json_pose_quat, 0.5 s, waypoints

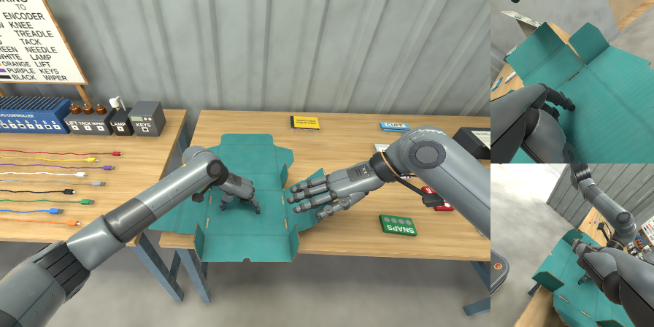R 424 -212 162, 1 3 -100, 3 100 3, 29, tips 58 103 74, 33 143 97, 6 153 101, -22 144 97. L 529 12 16, 1 -2 -100, 2 100 -2, 64, tips 17 10 122, 28 -99 125, 6 -44 75, -13 -40 67. Base. Head 0 46. Camera 128 -1 626, 70 0 -72, 0 -100 0
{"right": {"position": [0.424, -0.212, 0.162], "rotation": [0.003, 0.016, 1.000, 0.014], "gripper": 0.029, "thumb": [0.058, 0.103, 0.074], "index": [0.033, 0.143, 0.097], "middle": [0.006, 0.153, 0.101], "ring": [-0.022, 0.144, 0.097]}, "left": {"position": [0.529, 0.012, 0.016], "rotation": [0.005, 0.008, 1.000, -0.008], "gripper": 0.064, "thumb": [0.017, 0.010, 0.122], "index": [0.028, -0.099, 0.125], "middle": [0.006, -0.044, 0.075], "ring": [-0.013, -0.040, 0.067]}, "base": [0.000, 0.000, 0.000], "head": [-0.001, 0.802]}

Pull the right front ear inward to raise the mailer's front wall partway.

{"right": {"position": [0.408, -0.164, 0.164], "rotation": [0.003, 0.008, 1.000, 0.023], "index": [0.034, 0.143, 0.097], "middle": [0.006, 0.154, 0.101], "ring": [-0.022, 0.145, 0.097]}, "left": {"position": [0.529, 0.016, 0.006], "rotation": [0.004, 0.007, 1.000, -0.003], "gripper": 0.050, "thumb": [0.017, 0.008, 0.122], "index": [0.028, -0.090, 0.127], "ring": [-0.013, -0.041, 0.067]}}
